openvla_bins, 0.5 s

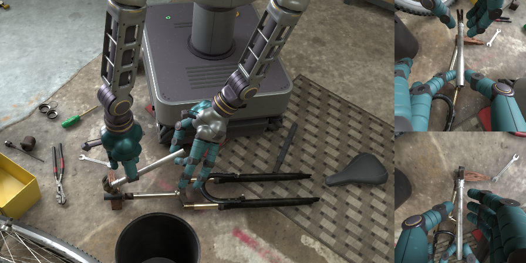R -235 122 1443, -3 61 79, -37 -74 56, 35, tips 0 -33 232, 37 30 234, 0 30 235, -37 31 235. L -66 78 1487, -61 64 47, -36 -74 56, 15, tips 0 23 231, 37 -132 229, 0 -20 234, -37 -124 232. Camera 1402, 7 -64 -76

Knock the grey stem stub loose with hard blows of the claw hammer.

129 148 155 145 163 102 45 128 128 128 128 128 128 128 128 128 128 128 128 127 128 128 128 128 128 0 128 128 128 128 132 129 128 128 128 128 128 128
